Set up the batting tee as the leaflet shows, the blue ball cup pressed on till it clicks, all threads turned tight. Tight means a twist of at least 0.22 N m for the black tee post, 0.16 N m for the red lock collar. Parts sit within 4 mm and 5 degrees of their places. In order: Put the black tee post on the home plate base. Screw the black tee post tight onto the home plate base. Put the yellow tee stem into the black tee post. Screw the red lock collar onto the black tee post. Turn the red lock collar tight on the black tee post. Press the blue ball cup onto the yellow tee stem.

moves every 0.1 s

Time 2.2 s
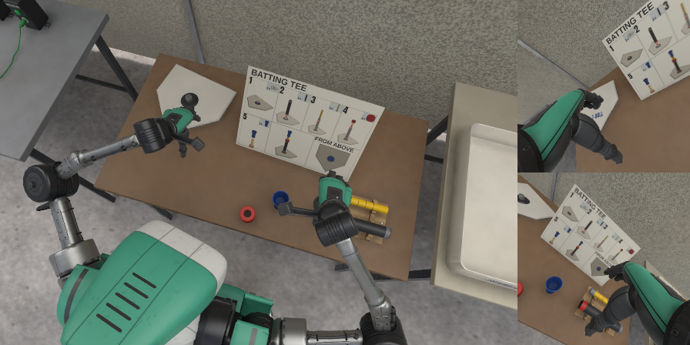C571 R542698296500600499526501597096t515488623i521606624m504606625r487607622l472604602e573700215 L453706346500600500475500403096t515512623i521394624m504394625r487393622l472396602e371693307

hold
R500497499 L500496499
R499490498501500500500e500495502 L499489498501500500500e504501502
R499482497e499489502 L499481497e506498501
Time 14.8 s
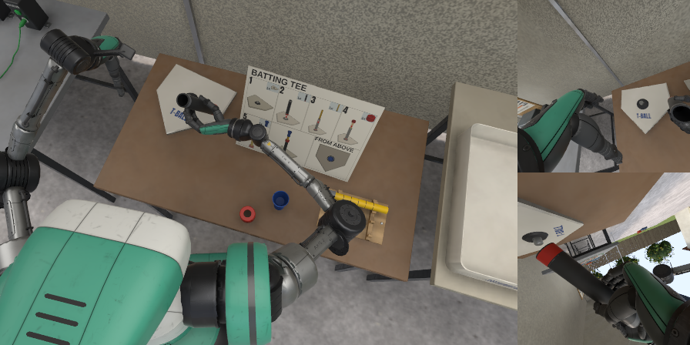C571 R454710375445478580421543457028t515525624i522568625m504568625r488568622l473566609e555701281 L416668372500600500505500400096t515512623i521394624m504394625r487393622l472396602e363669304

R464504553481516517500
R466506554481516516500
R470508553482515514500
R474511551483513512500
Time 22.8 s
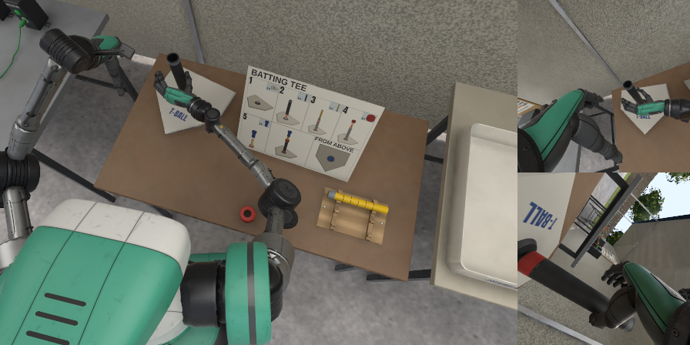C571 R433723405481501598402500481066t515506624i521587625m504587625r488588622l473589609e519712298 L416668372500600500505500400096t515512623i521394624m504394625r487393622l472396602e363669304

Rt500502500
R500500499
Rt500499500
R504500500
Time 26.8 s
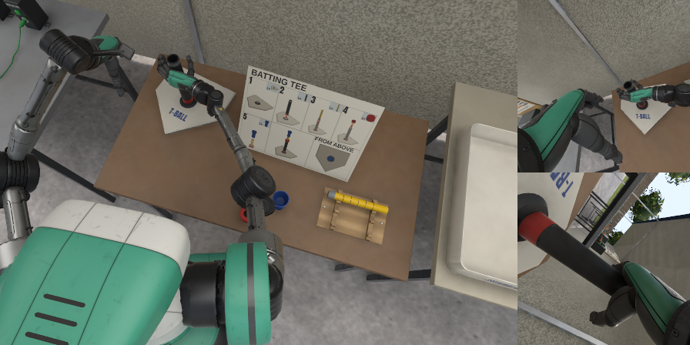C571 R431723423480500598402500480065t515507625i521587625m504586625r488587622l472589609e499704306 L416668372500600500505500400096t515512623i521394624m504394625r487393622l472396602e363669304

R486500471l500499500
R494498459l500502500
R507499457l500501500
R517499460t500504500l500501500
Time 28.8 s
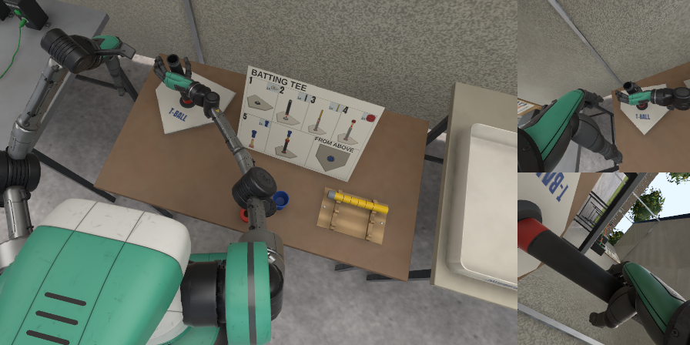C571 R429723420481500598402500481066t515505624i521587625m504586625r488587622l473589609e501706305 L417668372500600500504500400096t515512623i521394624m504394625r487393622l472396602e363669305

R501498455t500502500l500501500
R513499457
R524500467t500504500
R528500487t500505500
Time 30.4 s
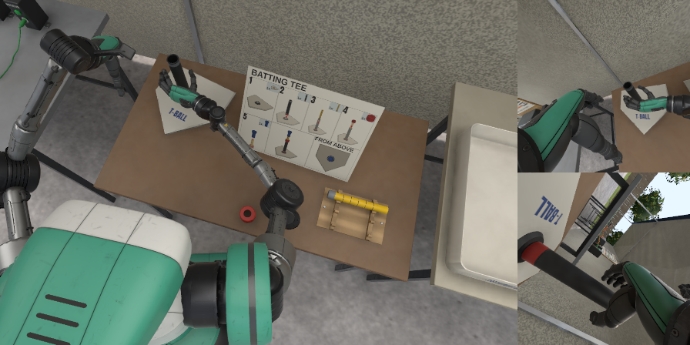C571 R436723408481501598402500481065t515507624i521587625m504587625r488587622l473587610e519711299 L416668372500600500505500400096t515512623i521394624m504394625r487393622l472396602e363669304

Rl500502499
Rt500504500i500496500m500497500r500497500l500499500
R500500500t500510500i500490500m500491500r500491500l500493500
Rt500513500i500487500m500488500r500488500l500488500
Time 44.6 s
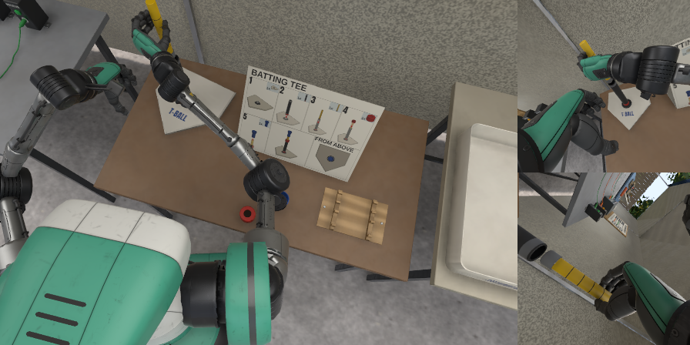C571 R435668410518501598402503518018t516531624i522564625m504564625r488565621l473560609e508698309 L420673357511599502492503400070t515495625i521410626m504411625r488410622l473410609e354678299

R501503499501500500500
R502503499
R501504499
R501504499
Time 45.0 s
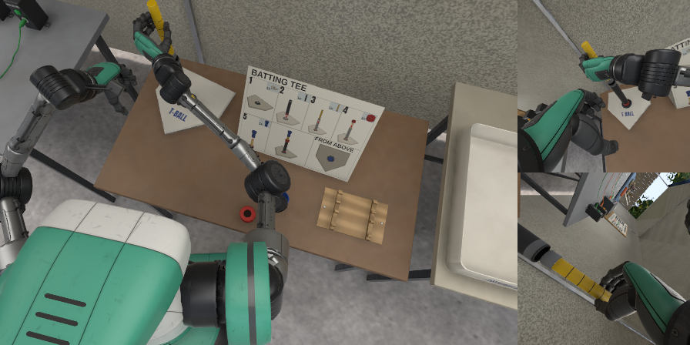C571 R435669409518500598402503518018t516531624i522564625m504564625r488565621l473560609e509699308 L420673357511599502492503400070t515495624i521410626m504411625r488410622l473410609e354678299

R500504499
R500504499
R500505500t499523491i499484494r500499500
R500504500
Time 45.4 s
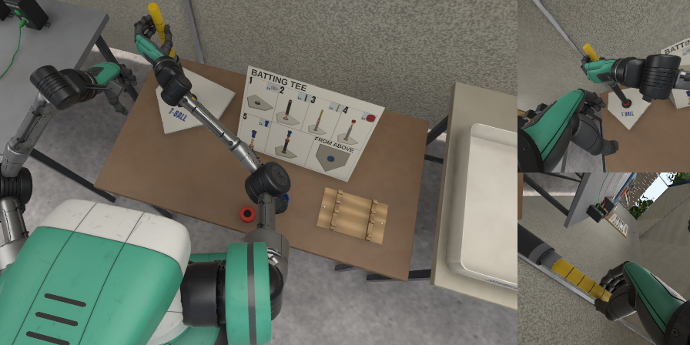C571 R435672409518500598402503518018t516531624i522563625m504564625r488565621l473560609e509700307 L420672357511599502492503400070t515495624i521410626m504411625r488410622l473410609e354678299

R500504500
hold
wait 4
R500499499
hold
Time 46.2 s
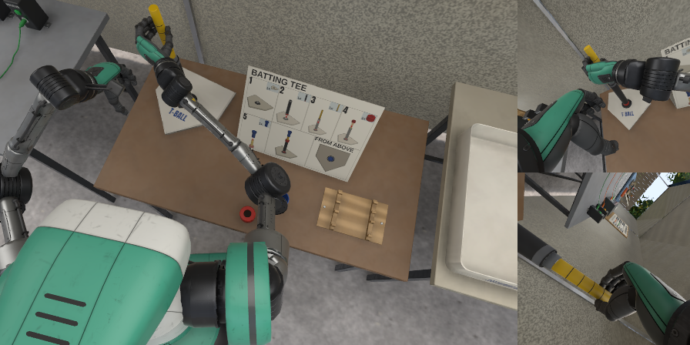C571 R435673409518500598402503518018t515530624i522563625m504564625r488565621l473560609e509701307 L420673357511599502492503400070t515495625i521410626m504411625r488410622l473410609e354678299

hold
hold
R501509499
R501519499i499485495m500492497r500498500l499499500
R500527500
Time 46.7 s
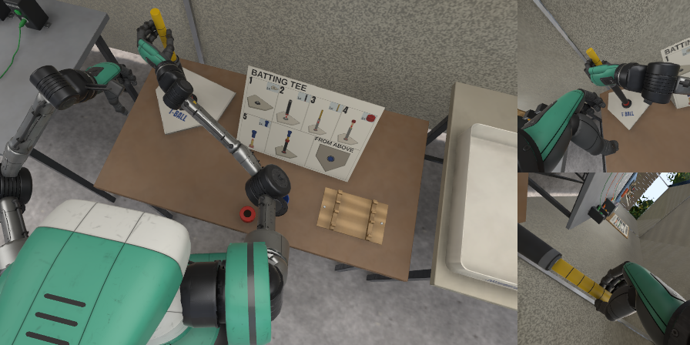C571 R435677409518500598402503518018t515530623i522563625m504564625r488565621l473560609e509703306 L420672357511599502492503400070t515495624i521410626m504411625r488410622l473410609e354678299

R500530500
R500532500500500501500r500498499l501500500
R500532500
R500527499
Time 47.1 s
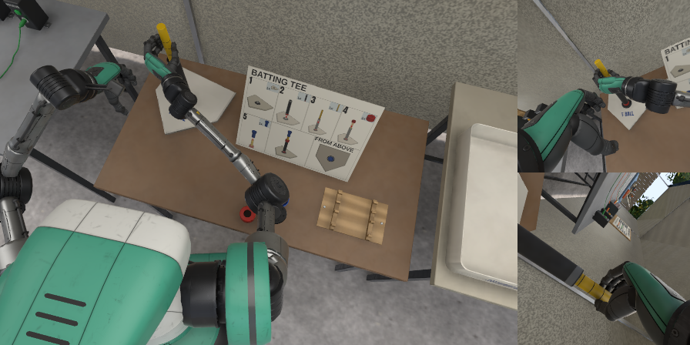C571 R435690409518500598402502518018t515530623i521563625m504564625r488565621l473560609e508710302 L420673357511599502492503400070t515495624i521410626m504411625r488410622l473410609e354678299

R500521499
R500511500
R501504500
hold
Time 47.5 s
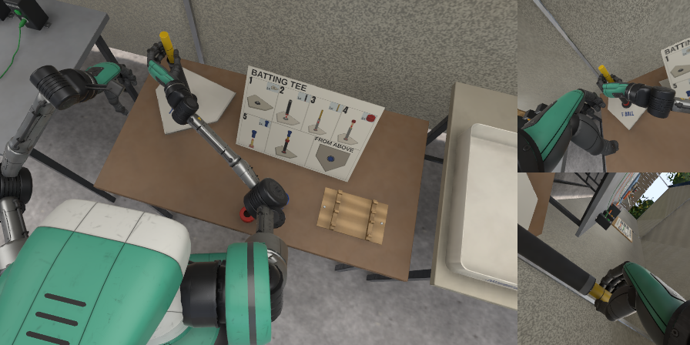C571 R435696409518500598402502518018t515530624i521563625m504564625r488565621l473560609e508713300 L420672357511599502492503400070t515495624i521410626m504411625r488410622l473410609e354678299

hold
R500498500t500518494i499489496m501494498l500499500
Rt500506498i500496499m500498499r500499500l500499500
Rt500499500i500501500m500501500r500501500l500501500
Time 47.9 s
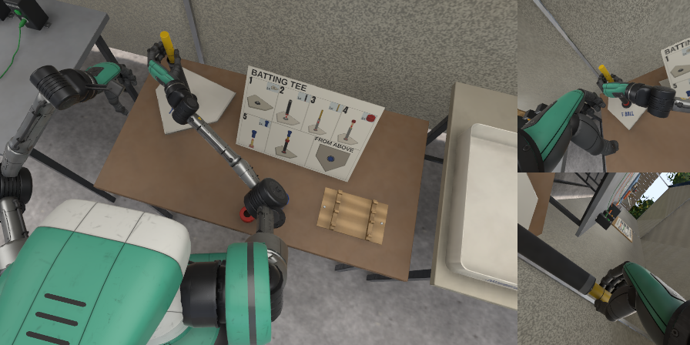C571 R436696409518500598402502518019t516529624i521564625m504564625r488565621l473560609e508713300 L420672357511599502492503400070t515495624i521410626m504411625r488410622l473410609e354678299

R500499499t500499500r500502500l500502500
Rt500499500i500502500m500502500r500503500l500503500
R500499497t500498500i500502500m500503500r500503500l500503500
R497500486t499495500i500506500m500506500r500506500l500508500
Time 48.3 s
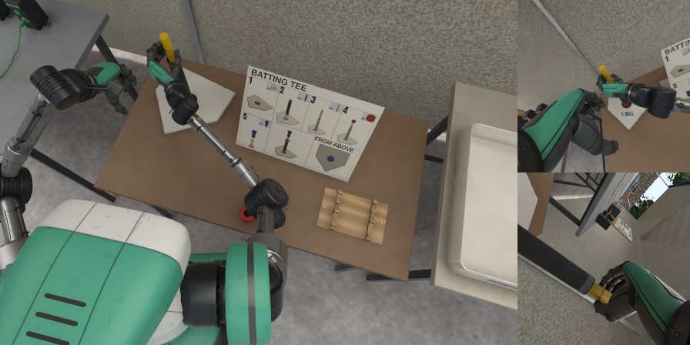C571 R435695408518500598402502518024t516527624i521566625m504567625r488568621l473563609e508713300 L420672357511599502492503400070t515495624i521410626m504411625r488410622l473410609e354678299

R498502473498500501500t499489500i500511500m500511500r500511501l500515500
R512504463491502506500t500485500i500515500m500514500r500514501l501515500
R529505460484504512500m500511500l501513500
R542507461479506516500l500508500
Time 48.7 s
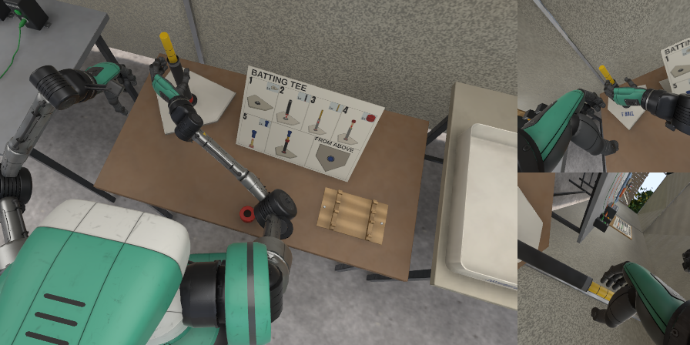C571 R442698393520517596403493522053t515513624i522581625m504581625r487582622l473581610e515719294 L419672357511599502492503400070t515495624i521410626m504411625r488410622l473410609e354678299

R548509465476507517500l499506500 L502501499
R550510468475507518500t500499501 L509509494499502500500
R550511469475508519500 L518519487499503500500
R550512469475509519500 L529529480498506499500
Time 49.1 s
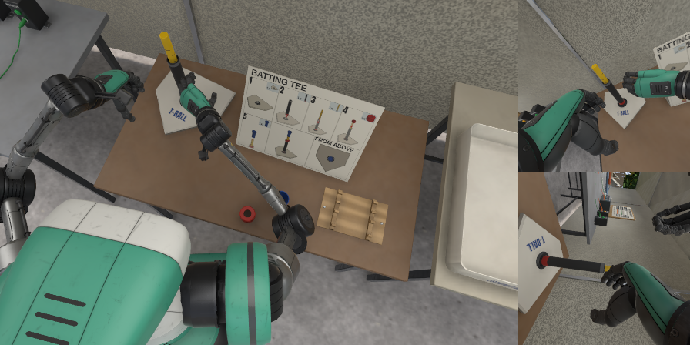C571 R463704378520554582409478536056t515511625i521582625m504582625r487583622l472585610e527723284 L425678354511599501489502401070t515495625i521410626m504411625r488410622l473410609e354680299

R550512469476509519500 L537536475497508498500
R549512469476509519500 L541539472496510497500
R549513469476509520500 L542540471496511496500
R549514469476510520500e519505469 L541540471496511495500
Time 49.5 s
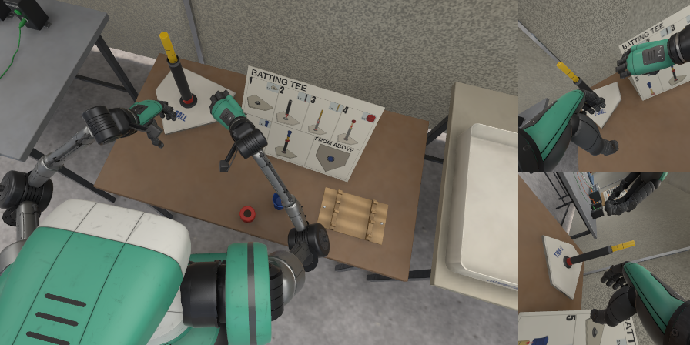C571 R483710364509582557423469556056t515511625i521582625m504582625r487583622l472585610e538725273 L442694342515599494474498403070t515495625i521410626m504411625r488410622l473410609e358690299

R549516468476510520500e516506467 L541540470496511495500
R548517466476509520500e513506465 L541539470496510495500
R548518466476509520500e509506464 L541539470496510495500
R547518465477509520500e505506464 L541538469496510494500
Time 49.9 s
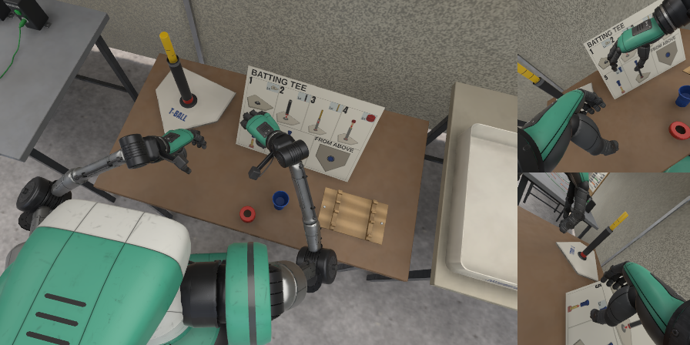C571 R499717351491595531438470572056t515511625i521582625m504582625r487583622l472585610e543728258 L457709331519597487462495408070t515495625i521410626m504411625r488410622l473410609e364700297

R546520464477510520500e501507465 L541538468497509494500
R545522463477510521500 L540539467497508494500
R544524462477509522500 L540539468498508493500e515523490
R542526460478508522500 L539539468498507493500e515522488
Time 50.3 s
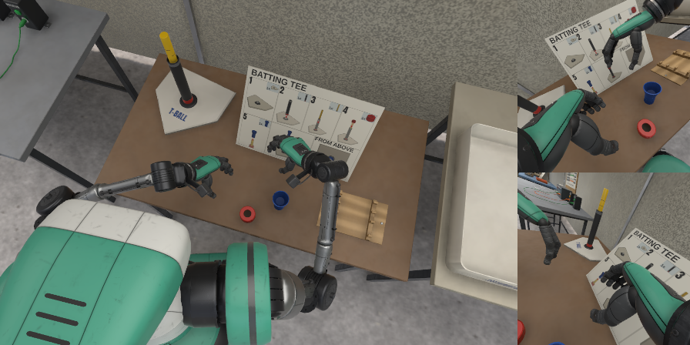C571 R519727332460592501459481589056t515511625i521582625m504582625r487583622l472585610e542731243 L476728315526594479449495414070t515495624i521410626m504411625r488410622l473410609e371711294

R539529459478508522500 L538540468499506493500e516523487
R533533458479508521500 L536541468499505494500
R525535459481508520500 L532541471500504494500
R511532467486506515500 L523536479500503495500
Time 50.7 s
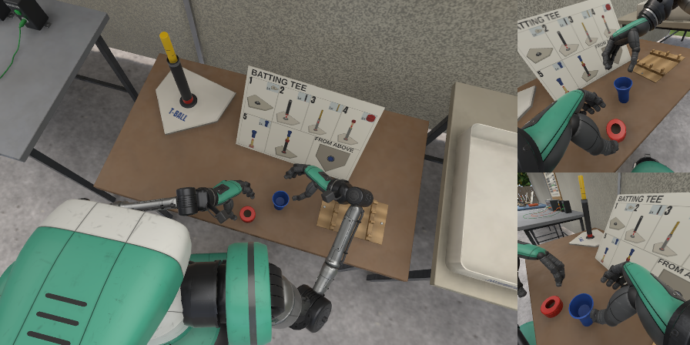C571 R530740315435574485473496596056t515511625i521582625m504582625r487583622l472585610e537733230 L491744302532591476442499419070t515495624i521410626m504411625r488410622l473410609e378720288

R499527478491503509500 L514530487500502497500
R496516489 L505518495
hold
hold
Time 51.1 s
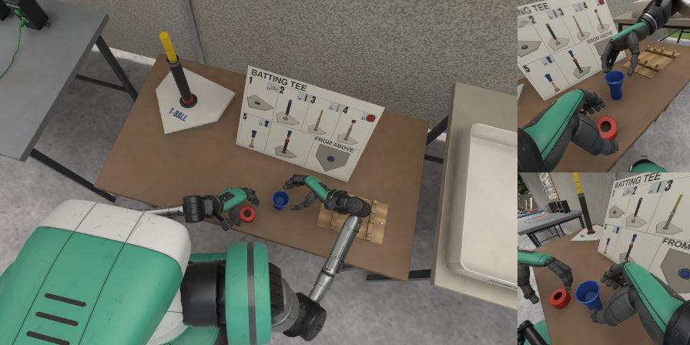C571 R528745311431570482475500597056t515511625i521582625m504582625r487583622l472585610e533734225 L493751300533591475441500419070t515495624i521410626m504411625r488410622l473410609e379724284

hold
L500505501500499499500
L500511502
L499514502
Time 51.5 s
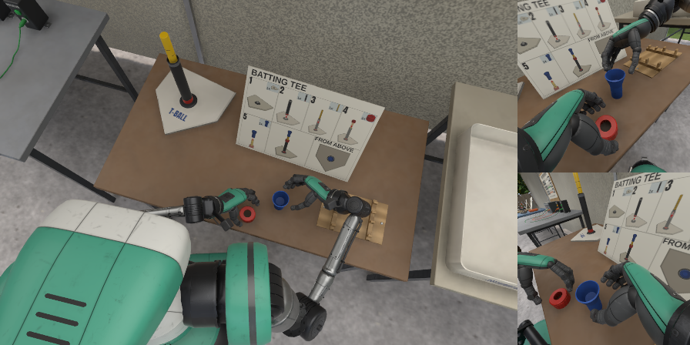C571 R528745311431570482475500597056t515511625i521582625m504582625r487583622l472585610e533734225 L494754300534591475442500419070t515495624i521410626m504411625r488410622l473410609e378725283

L499513502
L500513501
L500512500
L500507500
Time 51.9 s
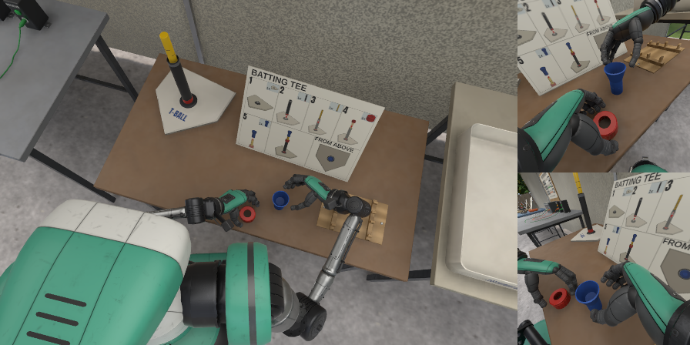C571 R528745311431570482475500597056t515511625i521582625m504582625r487583622l472585610e533734225 L493759300534591475442500419070t515495625i521410626m504411625r488410622l473410609e378726281

hold
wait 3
L500501500t500495500i500504500m500506500r500506500l499504500
Lt500489500i500510500m500511500r500511500l499510500
Lt500489500i500510500m500512500r500512500l500510500
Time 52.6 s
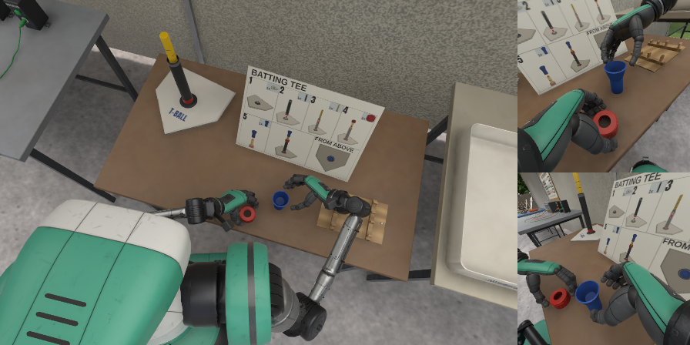C571 R528745311431570482475500597056t515511625i521582625m504582625r487583622l472585610e533734225 L493759301534591475442500419056t515489625i521417626m504418625r488417622l473418611e378726281

Lt500489500i500510500m500512500r500512500
Lt500492500i500505500m500505500r500505500l500501499
Lt500503500i500505500m500500499r500505500l500503500
Lt500498499i500502499m500502499r500504500l500505500
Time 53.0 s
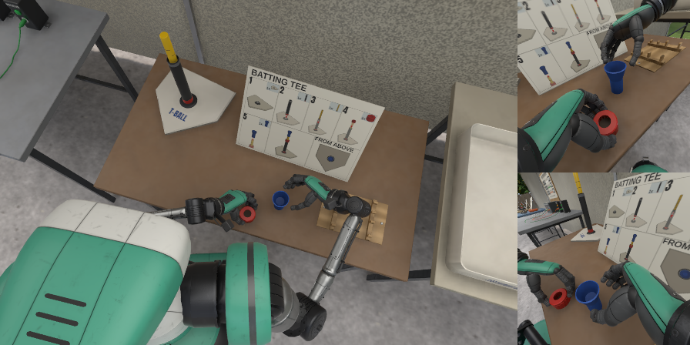C571 R528745311431570482475500597056t515511625i521582625m504582625r487583622l472585610e533734225 L493759301534591475442500419048t515486625i521424626m504423625r488426622l473423609e378726281

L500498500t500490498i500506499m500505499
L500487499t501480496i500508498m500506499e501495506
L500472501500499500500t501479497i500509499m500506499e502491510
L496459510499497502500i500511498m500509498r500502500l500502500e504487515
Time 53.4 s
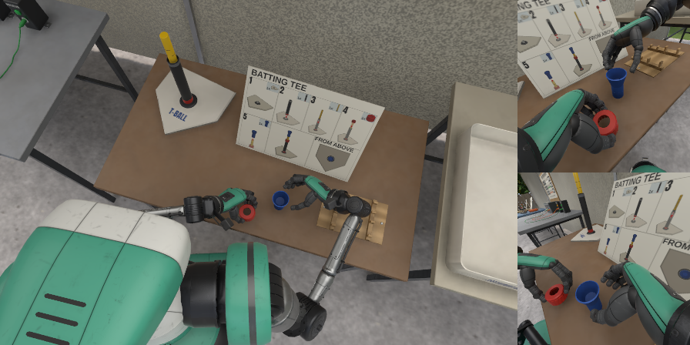C571 R528745311431570482475500597056t515511625i521582625m504582625r487583622l472585610e533733225 L493754301535591476442500418045t515483624i521424625m504423625r488429622l473426609e378724283

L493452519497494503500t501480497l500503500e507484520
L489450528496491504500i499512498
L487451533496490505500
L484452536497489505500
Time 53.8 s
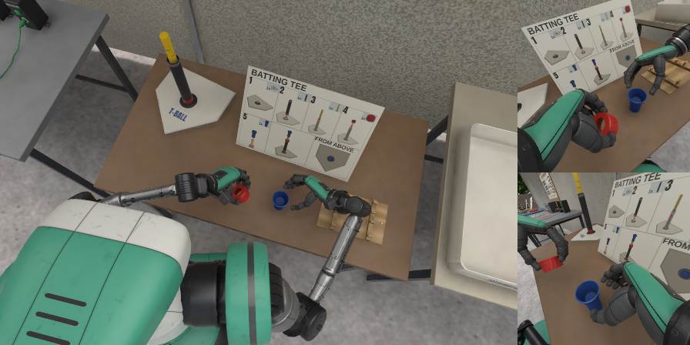C571 R528745311431570482475500597056t515511625i521582625m504582625r487583622l472585610e533734225 L489731313532591475454492411032t516476624i521431624m504427625r487428622l473429609e381717291

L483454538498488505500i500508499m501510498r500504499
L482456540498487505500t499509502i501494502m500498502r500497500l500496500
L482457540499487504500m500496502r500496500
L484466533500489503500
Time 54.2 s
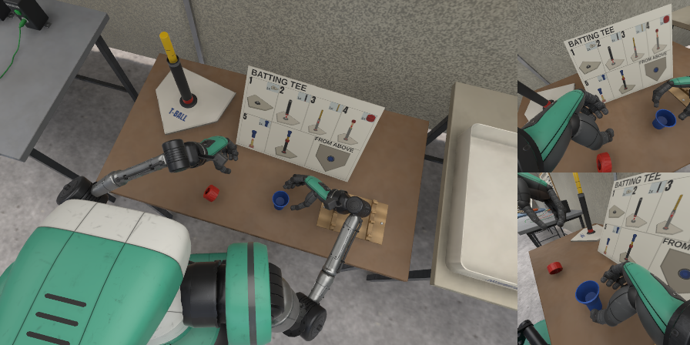C571 R528745311431570482475500597056t515511625i521582625m504582625r487583622l472585610e533734225 L481713330531593479472488405032t515476624i521429626m504429625r487428622l473426609e385707299

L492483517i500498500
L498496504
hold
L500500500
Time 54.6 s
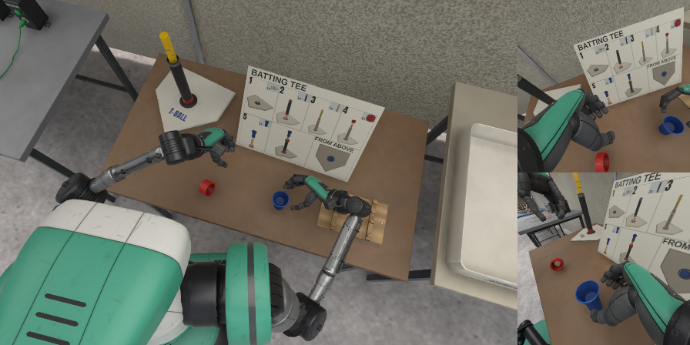C571 R528745311431570482475500597056t515511625i521582625m504582625r487583622l472585610e533734225 L480711332531593480475488404036t515479624i521428625m504428626r488427622l473425609e385705301

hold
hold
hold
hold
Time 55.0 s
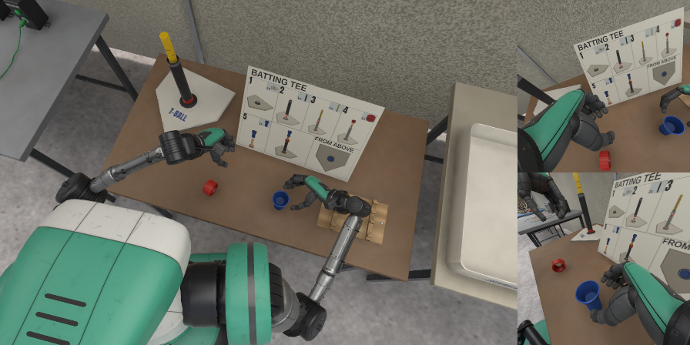C571 R528745311431570482475500597056t515511625i521582625m504582625r487583622l472585610e533734225 L480711332531593480475488404036t515479624i521428625m504428626r488427622l473425609e385705301

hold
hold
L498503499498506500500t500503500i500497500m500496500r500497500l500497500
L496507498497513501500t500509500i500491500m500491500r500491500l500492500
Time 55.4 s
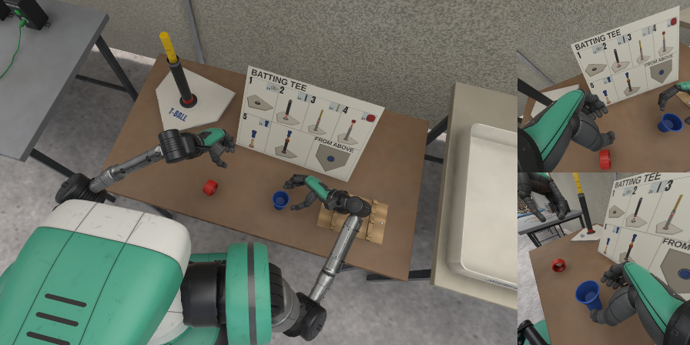C571 R528745311431570482475500597056t515511625i521582625m504582625r487583622l472585610e533734225 L479712332530593477469486406039t515480624i521426625m504426626r488426622l473424609e385705301

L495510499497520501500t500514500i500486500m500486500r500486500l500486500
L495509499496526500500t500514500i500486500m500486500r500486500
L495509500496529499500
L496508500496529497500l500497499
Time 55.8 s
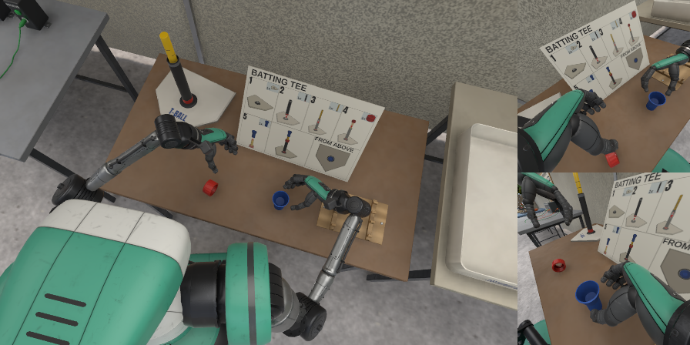C571 R528745311431570482475500597056t515511625i521582625m504582625r487583622l472585610e533734225 L477715331520591465441482421067t515494625i521412626m504412626r487411622l473411609e383705300

L496508500497529496500
L496507499497530495500
L496507499497530494500
L496507499497529493500
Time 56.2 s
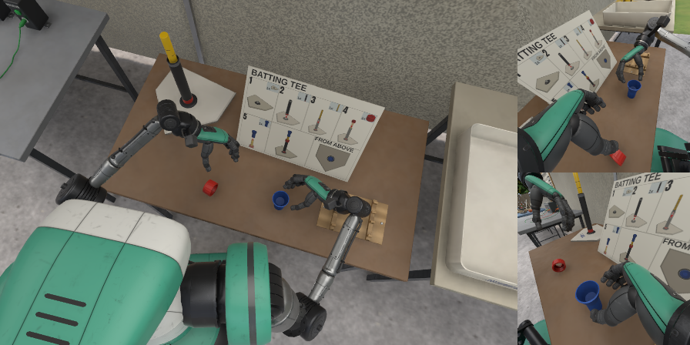C571 R528745311431570482475500597056t515511625i521582625m504582625r487583622l472585610e533734225 L475719330506588453410485459070t515495625i521411626m504410626r487410622l473410609e385705301

L496508499498529492500
L495508498499529491500
L495508498499529491500
L496508498499529491500e514487507
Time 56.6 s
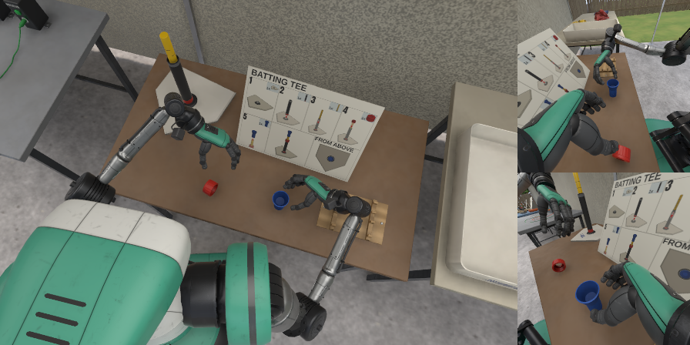C571 R528745311431570482475500597056t515511625i521582625m504582625r487583622l472585610e533734225 L473722330498587450400495495070t515496625i521411626m504410626r487410622l473410609e391705301

L496508498499529490500e512481510
L495508497500529490500e513481509
L495508497501528490500e516481508
L495508497501528489500e517478507
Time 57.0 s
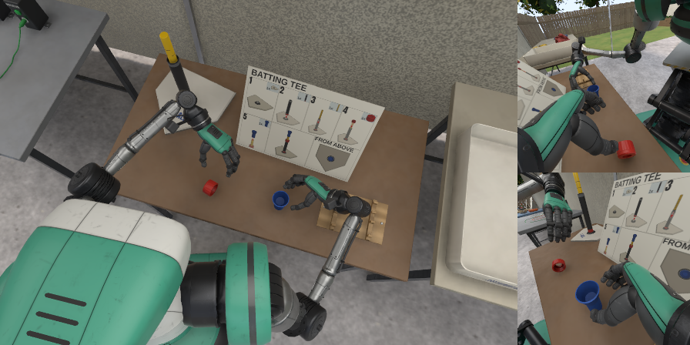C571 R528745311431570482475500597056t515511625i521582625m504582625r487583622l472585610e533734225 L470726328489587453409511541070t515496625i521411626m504410626r487410622l473410609e397697305

L495508497501528489500e520477506
L495509497502528489500e522478505
L495509496503528489500e523480503
L494509496503528489500e523482501
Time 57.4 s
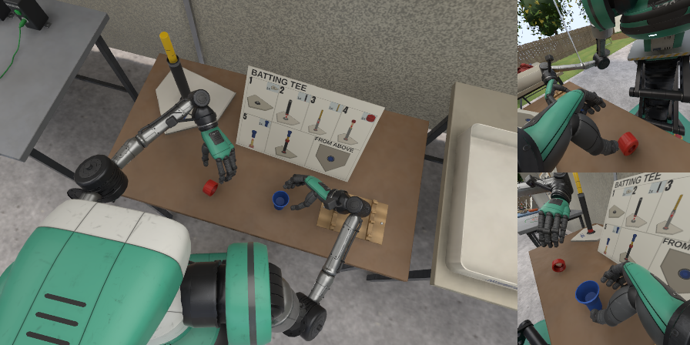C571 R528745311431570482475500597056t515511625i521582625m504582625r487583622l472585610e533733225 L468729327486590459432521570070t515496625i521411626m504410626r487410622l473410609e405688307

L494509496503528490500e522485499
L494510496504528490500e519491498
L494510496505528489500e514497497
L494510496505528489500e509497497
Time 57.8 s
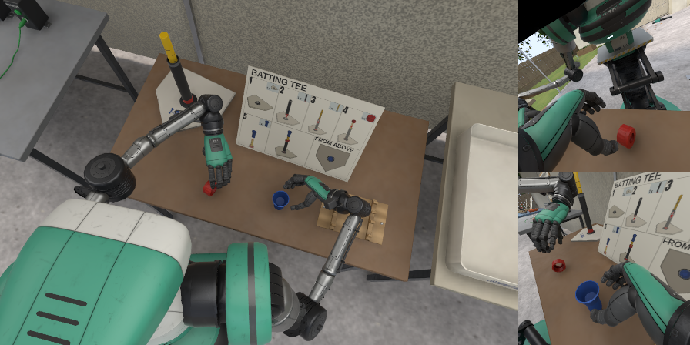C571 R528745311431570482475500597056t515511625i521582625m504582625r487583622l472585610e533734225 L465734326486595471475524594070t515496625i521411626m504410626r487410622l473410609e413684306

L494511495506528490500e503497500
L493512495506528490500e496498502
L493512496507527490500e490499503
L493513495508527490500e487499503
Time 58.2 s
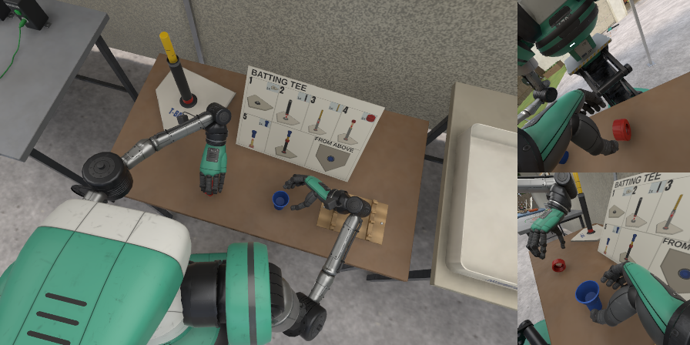C571 R528745311431570482475500597056t515511625i521582625m504582625r487583622l472585610e533734225 L463739325491598483512518598070t515496625i521411626m504410626r487410622l473410609e412683307

L493516495509527491500e485499503
L493518495508525492500e485500503
L494519496507519493500
L496518498505513495500
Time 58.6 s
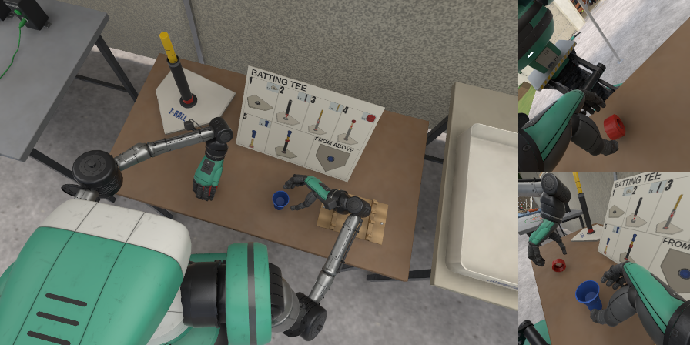C571 R528745311431570482475500597056t515511625i521582625m504582625r487583622l472585610e533734225 L461747324501600498548501588070t515496625i521411626m504410626r487410622l473410609e405683308

L498512499503507498500
hold
hold
hold
hold
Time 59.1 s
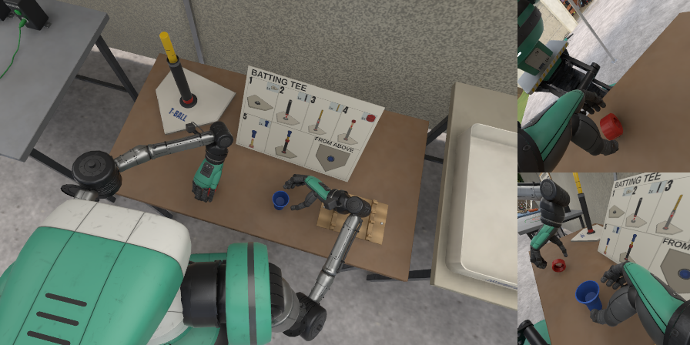C571 R528745311431570482475500597056t515511625i521582625m504582625r487583622l472585610e534734225 L460749324501600500552500586070t515496625i521411626m504410626r487410622l473410609e404684308

L500508499
L501516498500501501500
L501520499500501502500
L500518500e506514495
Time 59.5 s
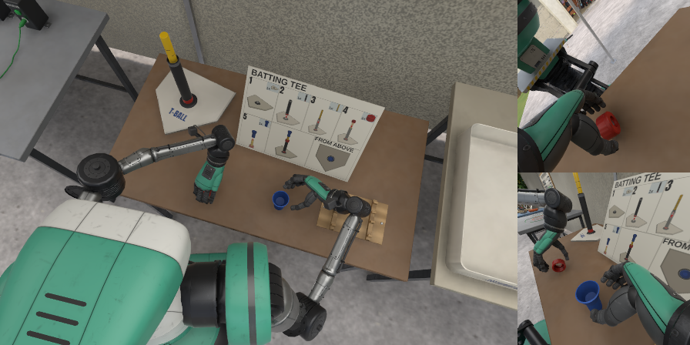C571 R528745311431570482475500597056t515511625i521582625m504582625r487583622l472585610e534734225 L461754323500600500552500585070t515496625i521411626m504410626r487410622l473410609e407687307

L500511500e501511496
Le499505498
hold
hold
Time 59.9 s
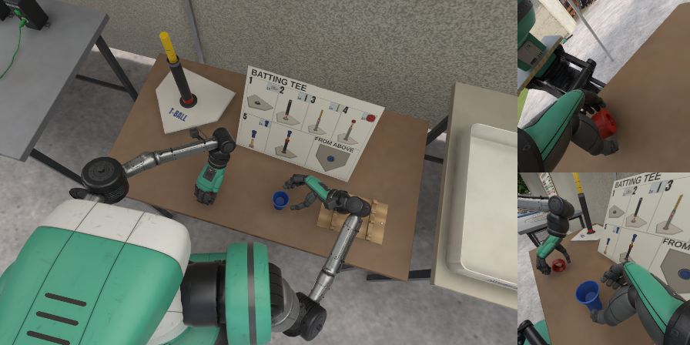C571 R528745311431570482475500597056t515511625i521582625m504582625r487583622l472585610e534734225 L460758323500600500552500585070t515496625i521411626m504410626r487410622l473410609e407690306

L500500499501499500500t500495500i500505500m500506500r500505500l500505500
L500501499501498501500t500489500i500511500m500511500r500511500l500510500
L500501500501499501500t500488500i500512500m500512500r500512500l500510500
Lt500489500i500512500m500512500r500512500
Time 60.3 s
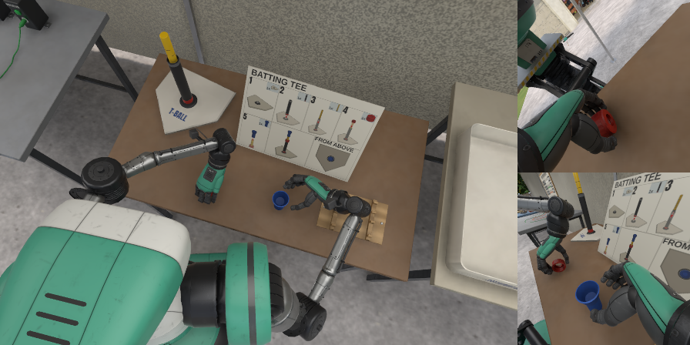C571 R528745311431570482475500597056t515511625i521582625m504582625r487583622l472585610e534734225 L461758323499600501551500586052t515487625i521420626m504420626r488419622l473420610e407690306

Lt500492500i500505500m500506500r500505500
Lt500499500i500501500m500501500r500505500l500504500
Lt501490499i500504499m500501499
L499497499t501483496i499508498m500504498
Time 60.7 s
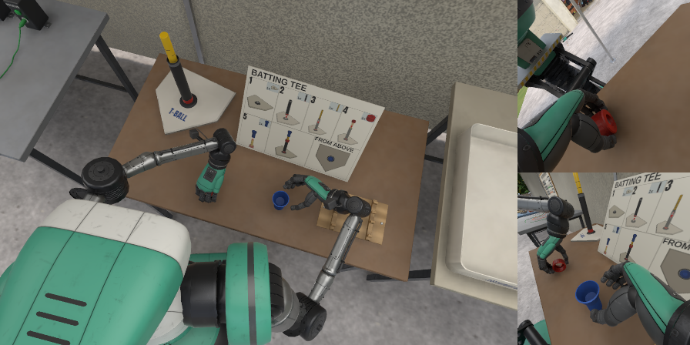C571 R528745311431570482475500597056t515511625i521582625m504582625r487583622l472585610e533734225 L461758323499600501551500586047t515485625i521423626m504423626r488427622l473424609e407690306

L499485499t501480496i499510498m500505498
L499470501500502499500t501480496i499513498m500508498r500502500l500502500
L495456508507506499500m500509498r500503500l500503500
L490448517515511500500i500513498e482464509
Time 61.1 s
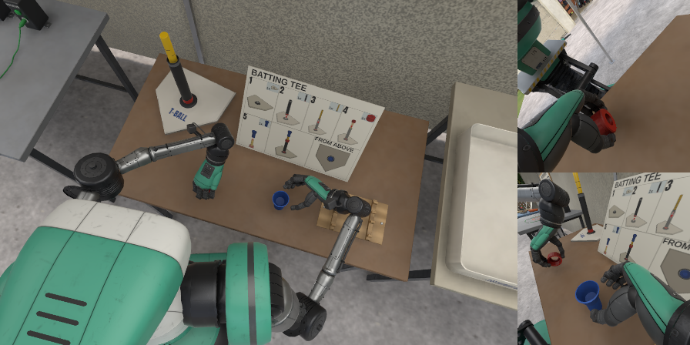C571 R528745311431570482475500597056t515511625i521582625m504582625r487583622l472585610e533734225 L460747325500600505554496584045t515483624i521423625m504423625r488429622l473427610e403685308

L486446525521514501500e481448508
L485447530525515501500e482435504
L484450533526515502500e482440499
L484451535527515503500
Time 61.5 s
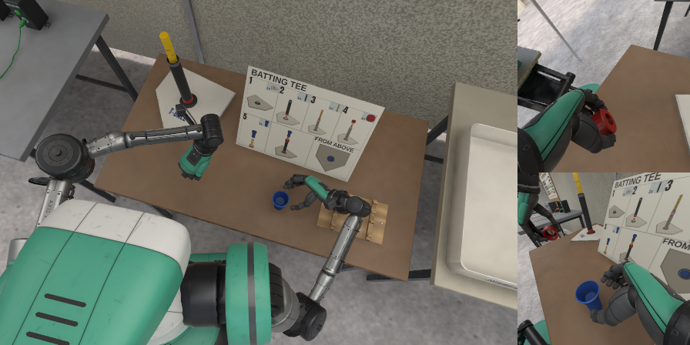C571 R528745311431570482475500597056t515511625i521582625m504582625r487583622l472585610e533734225 L454725338503592538571471564045t515483624i521423625m504423625r488430622l473428610e395661310

L484453537527515504500
L484454538528515505500
L484455539528514505500
L485456541528513506500e483473490
